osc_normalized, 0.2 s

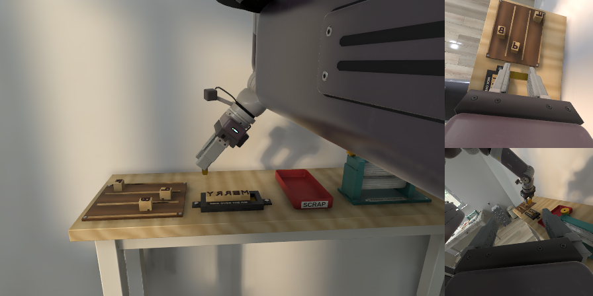R 289 -181 1045, 45 89 -7, 83 -45 -33, 94. L 516 227 894, 5 64 -77, 100 -6 1, 37. Base. Camera -119 276 1119, 95 -14 -29, -15 -99 -1

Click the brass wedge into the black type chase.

[0.000, 0.000, 0.000, 0.000, 0.000, 0.000, -1.00, -0.129, -0.238, -0.001, 0.001, -0.035, -0.008, 0.99, 0.000, 0.000, 0.000]
